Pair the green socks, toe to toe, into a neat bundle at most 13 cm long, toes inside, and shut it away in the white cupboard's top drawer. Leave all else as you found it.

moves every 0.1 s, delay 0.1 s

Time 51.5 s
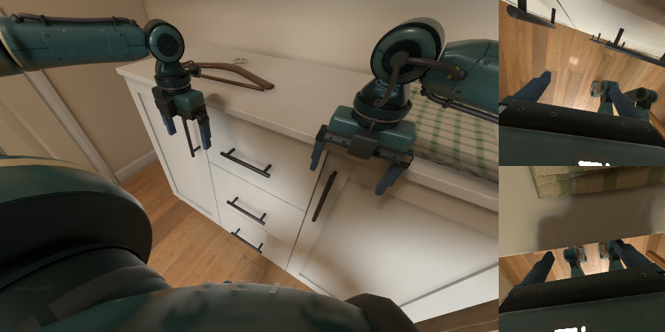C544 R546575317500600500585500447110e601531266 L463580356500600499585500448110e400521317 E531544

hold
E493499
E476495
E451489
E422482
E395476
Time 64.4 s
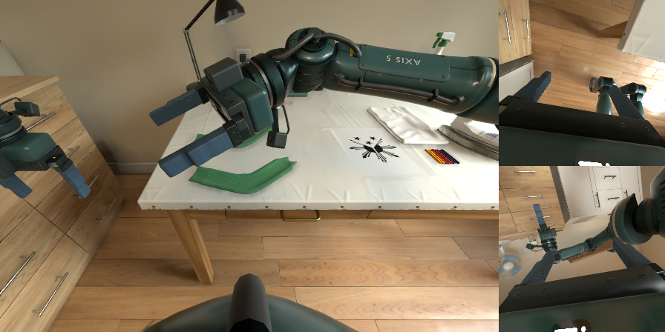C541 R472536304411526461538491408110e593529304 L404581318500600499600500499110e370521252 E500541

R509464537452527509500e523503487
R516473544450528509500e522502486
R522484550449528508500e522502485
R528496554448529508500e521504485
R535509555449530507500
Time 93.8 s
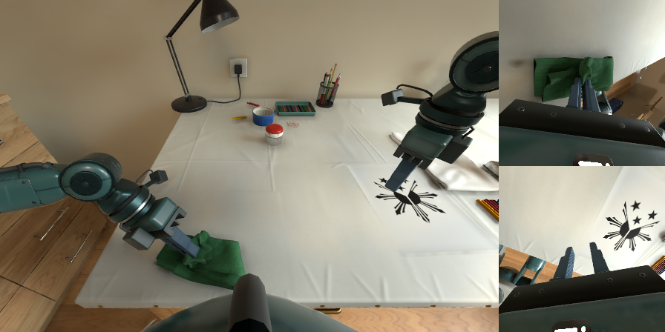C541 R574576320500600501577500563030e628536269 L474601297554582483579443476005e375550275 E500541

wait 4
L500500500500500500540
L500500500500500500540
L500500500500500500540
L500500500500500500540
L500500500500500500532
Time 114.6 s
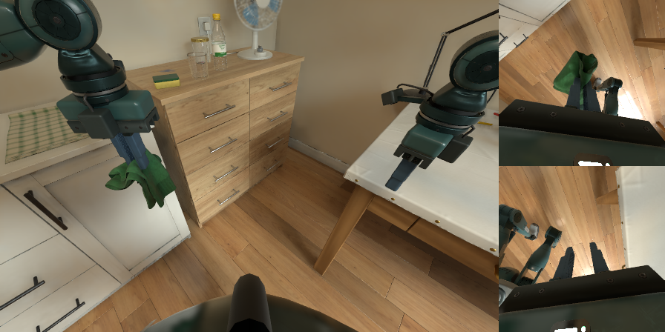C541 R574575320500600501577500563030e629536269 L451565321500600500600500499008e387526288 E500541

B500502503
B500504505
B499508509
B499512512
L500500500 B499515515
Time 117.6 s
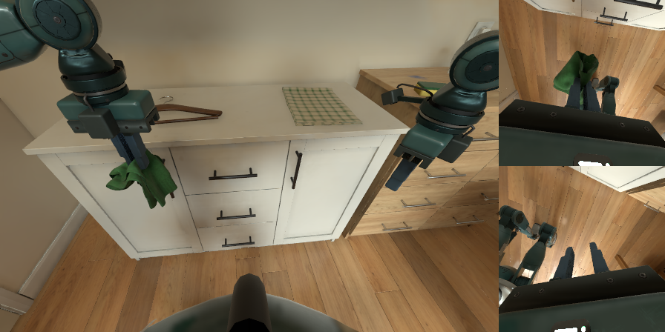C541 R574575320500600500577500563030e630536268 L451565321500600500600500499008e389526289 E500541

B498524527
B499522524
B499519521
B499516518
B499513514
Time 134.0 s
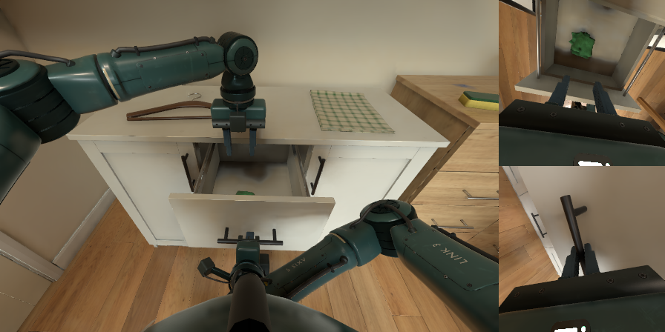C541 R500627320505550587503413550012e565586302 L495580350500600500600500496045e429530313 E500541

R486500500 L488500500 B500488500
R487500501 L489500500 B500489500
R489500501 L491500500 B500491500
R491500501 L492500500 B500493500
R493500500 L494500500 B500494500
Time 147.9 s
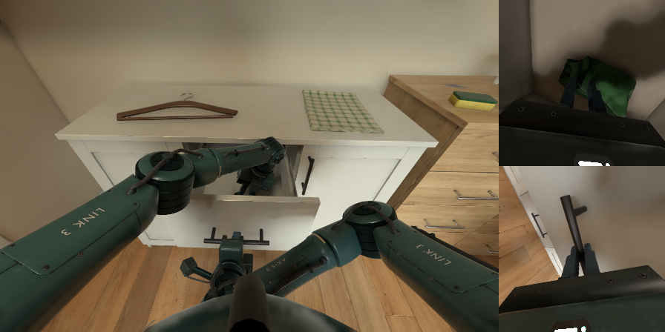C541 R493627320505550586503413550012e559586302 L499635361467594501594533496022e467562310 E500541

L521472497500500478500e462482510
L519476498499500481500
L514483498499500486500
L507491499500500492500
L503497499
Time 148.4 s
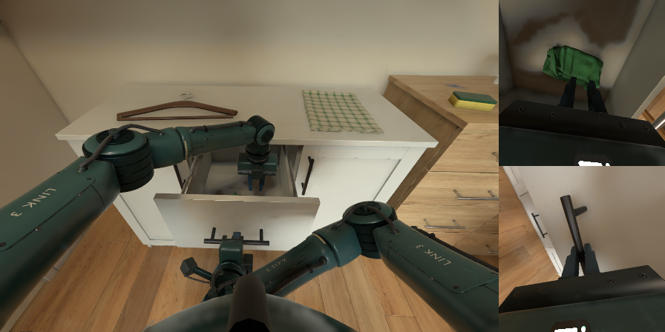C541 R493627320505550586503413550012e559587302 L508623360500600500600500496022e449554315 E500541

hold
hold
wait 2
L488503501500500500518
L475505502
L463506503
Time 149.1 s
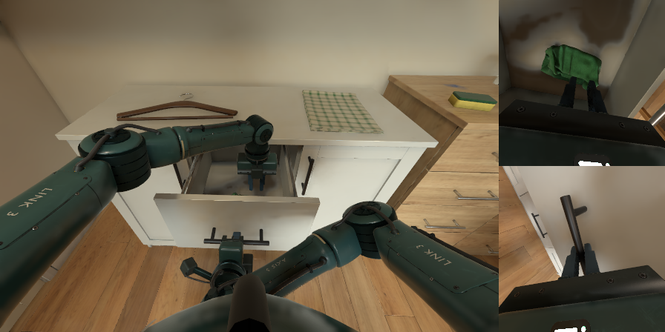C541 R492627320505550586503413550012e559587302 L505624360500600500600500496028e444555315 E500541

L460507503
L464506503
L473505502499500500500e479498497
L486502501
hold
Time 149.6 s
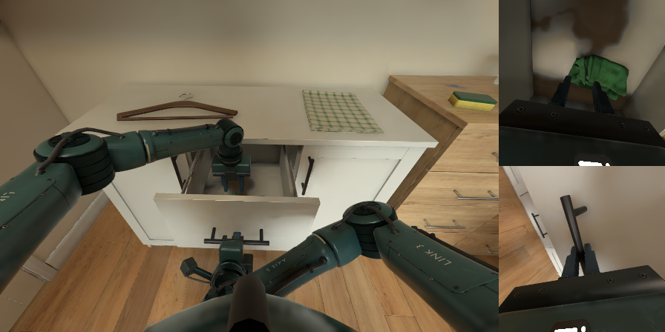C541 R493627320505550586503413550012e559587302 L487627361500600500600500496040e431555314 E500541

L500500500
hold
L502500500500500500497
L514500499500500499497
L527501497500500498500
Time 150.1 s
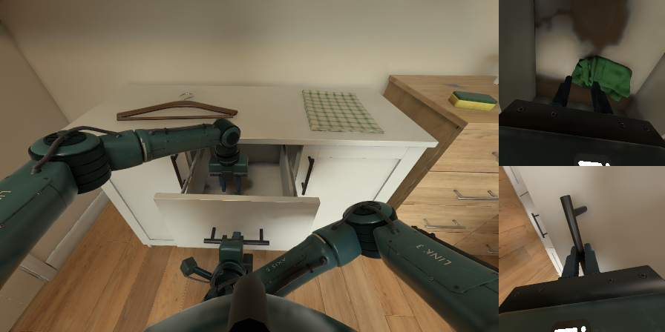C541 R493627320505550586503413550012e559586302 L488627362500600500600500496037e431555314 E500541

L538501496500500497500
L543502497501500496500
L543505497501500496500
L539508497500500496500
L530515497500500497500
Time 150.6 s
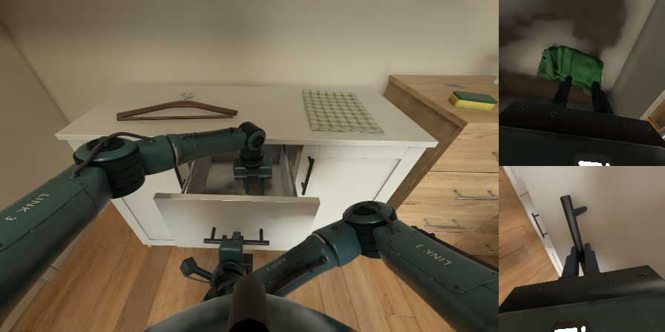C541 R493627320505550586503413550012e559586302 L509629359506600500600494496037e445558315 E500541

L520523498500500498500e520510495
L510524499
L505522500
L501520500501500499500
L500518500
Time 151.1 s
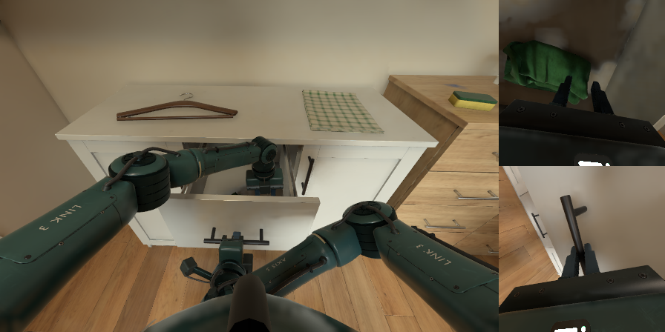C541 R493627320505550586503413550012e559586302 L517640359509600499600491496037e456564312 E500541

L500511501
L500504500
hold
hold
hold
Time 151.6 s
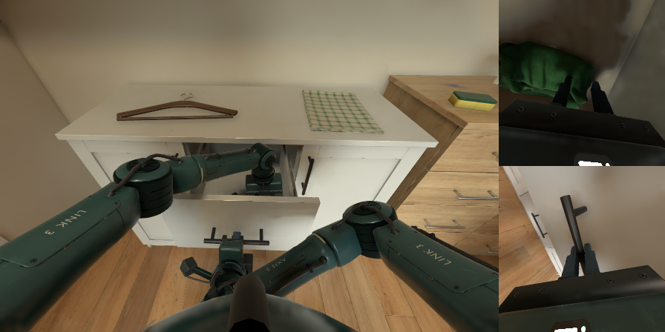C541 R493627320505550586503413550012e559586302 L517643359510600500599490496037e457567311 E500541

L497501500500500500463
L493501500
L492501500
L494501501
L496501501
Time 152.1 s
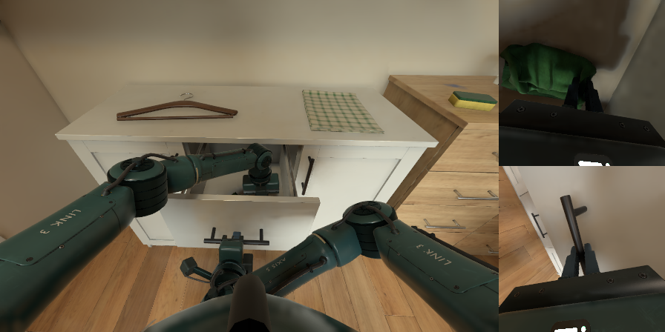C541 R493627320505550586503413550012e559586302 L514644359510600500599490496009e454567312 E500541

hold
hold
L499501500
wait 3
L497490500499500501500
L494479500
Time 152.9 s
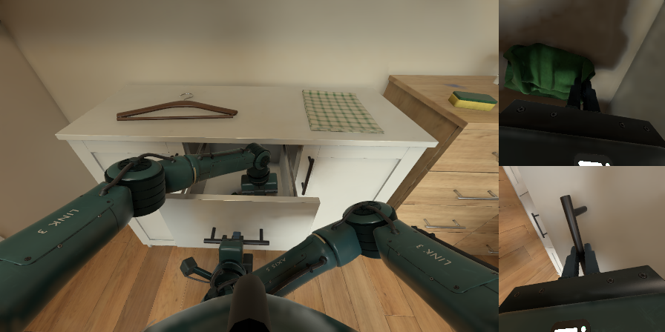C541 R493627320505550586503413550012e559586302 L513643359510600500599490496006e452566312 E500541

L490474501500500501500
L485474501
L479476502e477484505
L475480503499500499500e474485503
L472486503499500498500
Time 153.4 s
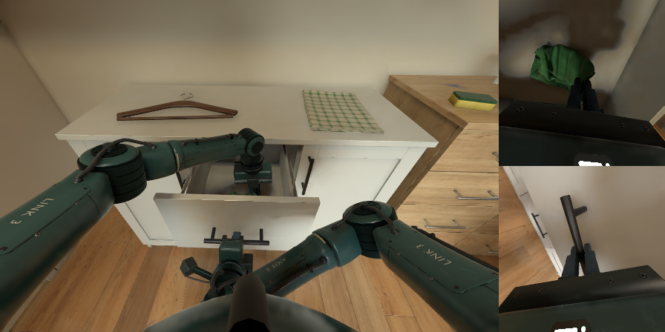C541 R493627320505550586503413550012e559586302 L506631360508600500600492496006e444560314 E500541

L470491503500500498500
L470497503500500498500
L471502503500500498500
L473507502500500498500
L475510502
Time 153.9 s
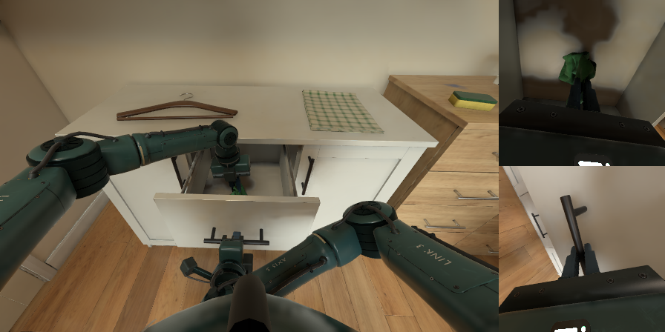C541 R493626320505550586503413550012e559586302 L491628361512599500599488496006e428558313 E500541

L479513502
L483515502499500501500
L486515502500500503500
L489514500500500503500
L493509500
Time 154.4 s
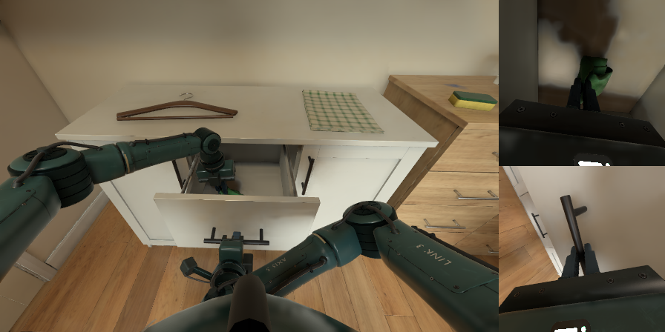C541 R493626320505550586503413550012e559586302 L480635362511599499599489496006e422561311 E500541

hold
hold
hold
L500500500500500500530
hold
hold
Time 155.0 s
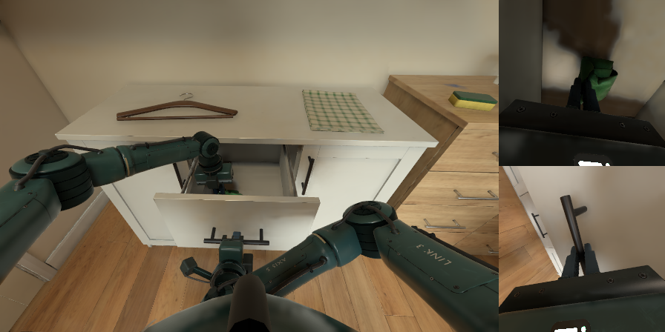C541 R493626320505550586503413550012e559586302 L478637363510599499599490496016e422562311 E500541

hold
hold
hold
hold
hold
L499496500500500502500e502494502
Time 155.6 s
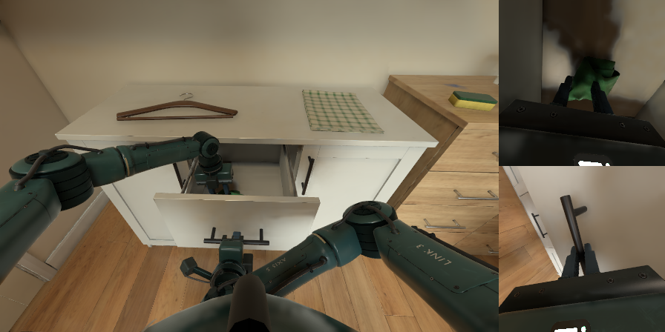C541 R493626320505550586503413550012e559586302 L478637363510599499599490496036e422562311 E500541

L497490500501500504500e501489503
L497482500501500505500
L497476498500500506500
L503470497500500505500
L510466497500500503500
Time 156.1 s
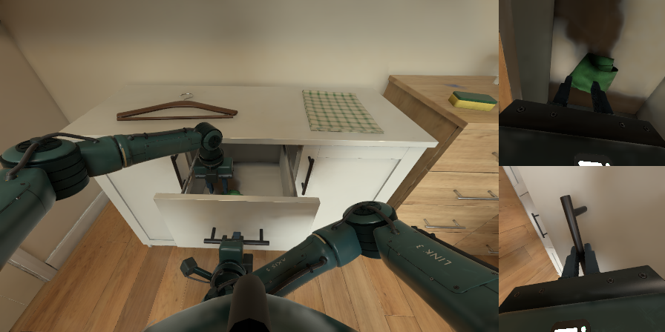C541 R493627320505550586503413550012e559587302 L477628362502600500600498496036e422557312 E500541

L514467496
L514473497
L511482498
hold
hold
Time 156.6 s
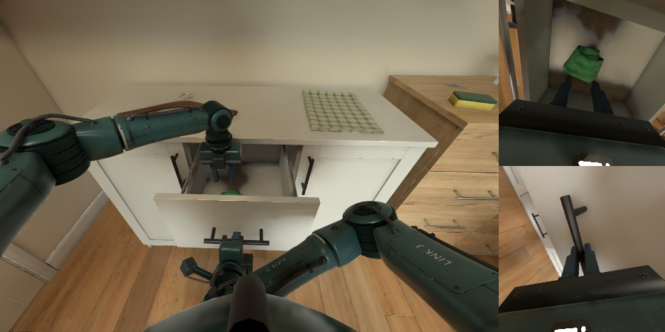C541 R493627320505550586503413550012e559587302 L483614361500600500600500496036e425549313 E500541

hold
L500500500
L500498500
L500488499e500490501
L499477498
L498466497
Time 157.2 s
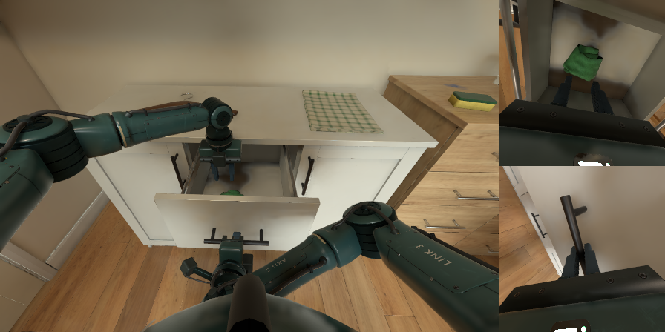C541 R493627320505550586503413550012e559587302 L483611360500600500600500496036e425548313 E500541

L497459495
L496456493
L496457489
L495460485e489478494
L494462482e488478493
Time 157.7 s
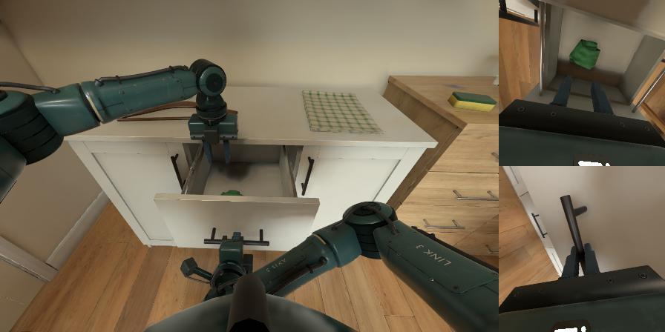C541 R493627320505550586503413550012e559587302 L481587355500600501600500496036e419536311 E500541

L495469483
L497477487
L498489493
hold
L500500499
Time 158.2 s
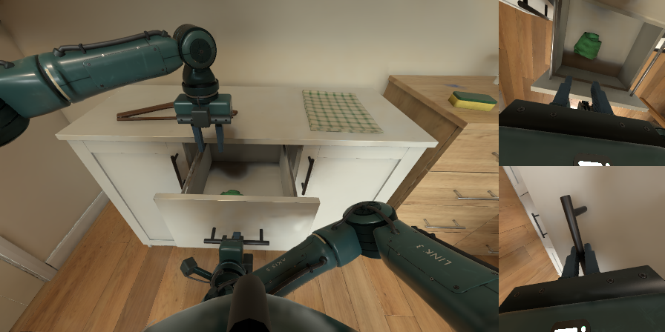C541 R493627320505550586503414550012e559587302 L479577350500600500600500496036e416530309 E500541

hold
R500500502
R500500512
R501500525
R501500537
R501500543
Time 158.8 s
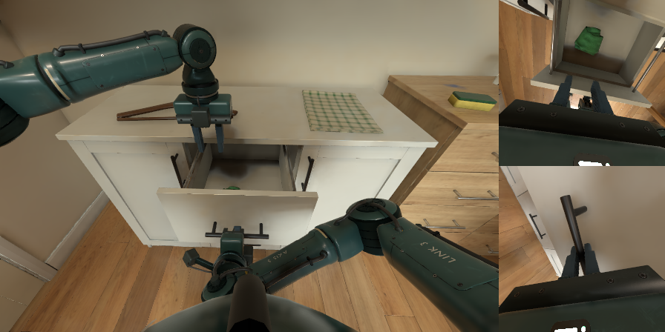C541 R493627329505550586503414550012e561584304 L479577350500600500600500496036e416530309 E500541

R501500544
R501500543
R501500542
R501500542
R501500542
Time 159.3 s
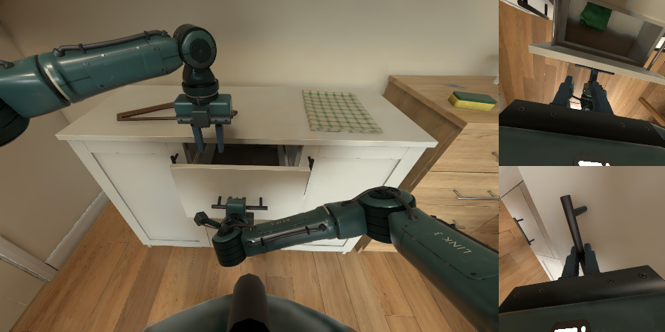C541 R494627350505551586502414551012e564580306 L479577350500600500600500496036e416530310 E500541

R500500542
R500501540
R500501536
R500501527
R499501519
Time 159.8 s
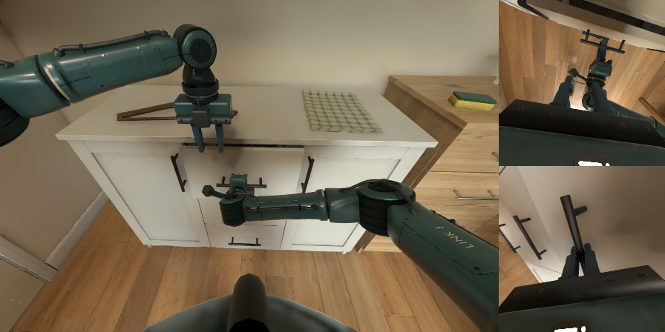C541 R495627371505550586502414550012e563577307 L479577350500600500600500496036e416530310 E500541

R499501513
R499501510
R499501509
R499501508
R499501508
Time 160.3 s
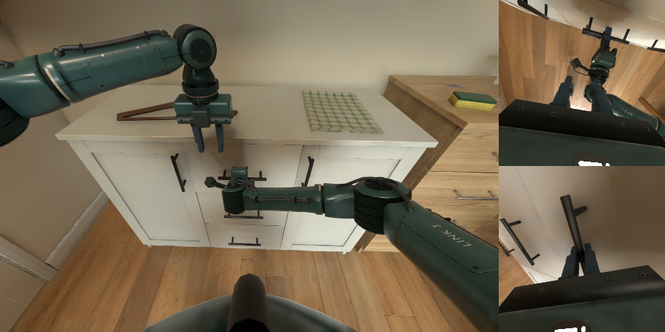C541 R495627379505550586502414550012e560576308 L479577350500600500600500496036e416530309 E500541

R499501506
hold
hold
R500501500500500500500
hold
hold
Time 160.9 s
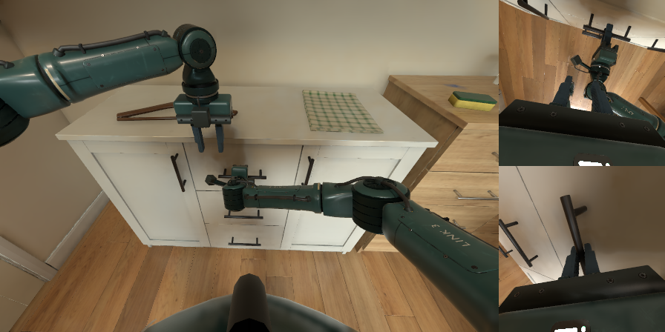C541 R495627380505550586502414550012e560576308 L479577350500600500600500496036e416530309 E500541

hold
R500500500
hold
hold
hold
R500500500500500500533
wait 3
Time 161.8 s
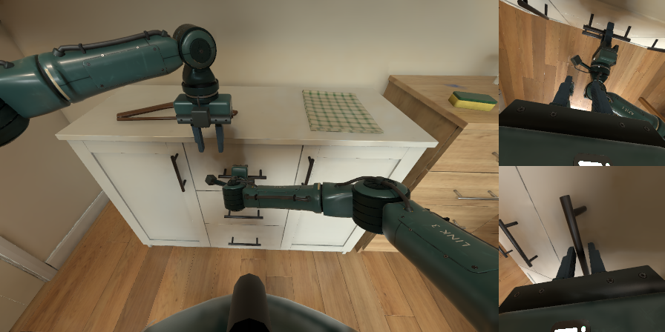C541 R495627380505550586502414550028e560576308 L479577350500600500600500496036e416530309 E500541

hold
hold
hold
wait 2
R499497495
R499492487
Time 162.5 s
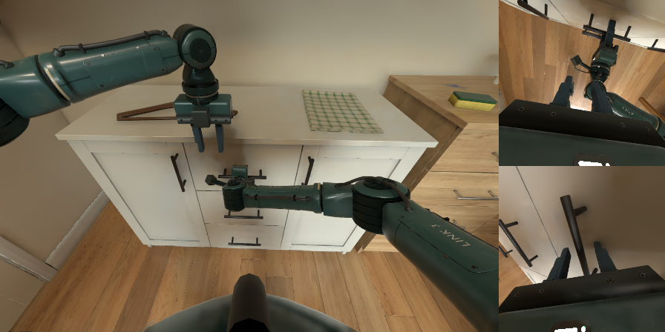C541 R495627379505550586502414550045e560576308 L479577350500600500600500496036e416530309 E500541

R498487479
R498486472
R498488465501500500500
R498492458e507503498
R499496459500500500500e504503498
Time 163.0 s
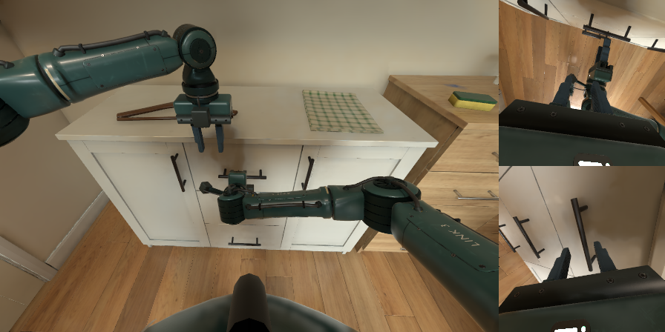C541 R494621365505550587502413550045e564576308 L479577350500600500600500496036e416530309 E500541

R499498467e502504498
R499499479e500503499
hold
R500500499
hold
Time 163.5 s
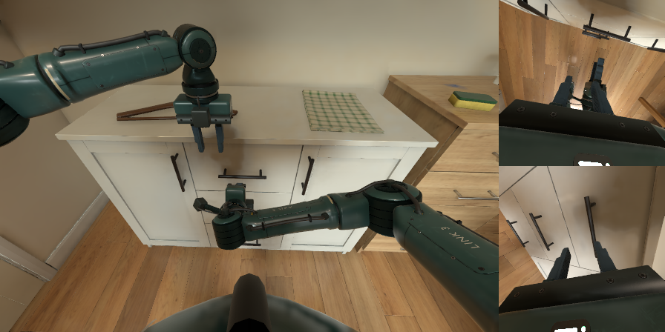C541 R493619352505550587502413550045e565577307 L479577350500600500600500496036e416530309 E500541

hold
hold
hold
hold
hold
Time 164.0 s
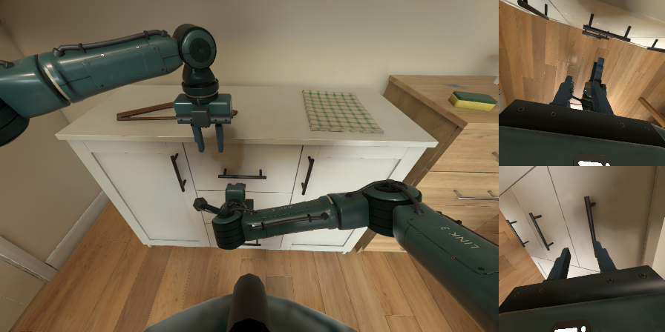C541 R493620352505550586502413550045e565577307 L479577350500600500600500496036e416530309 E500541

hold
hold
hold
hold
hold
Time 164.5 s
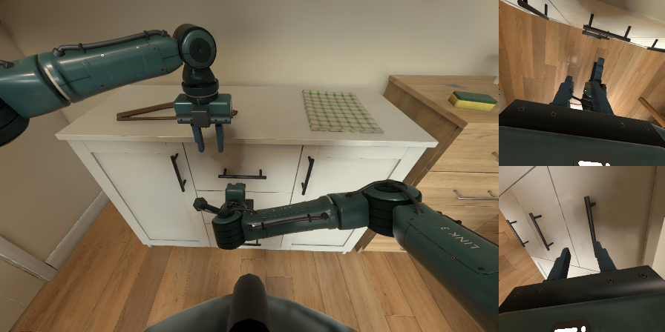C541 R493620352505550586502413550045e565577307 L479577350500600500600500496036e416530309 E500541

done
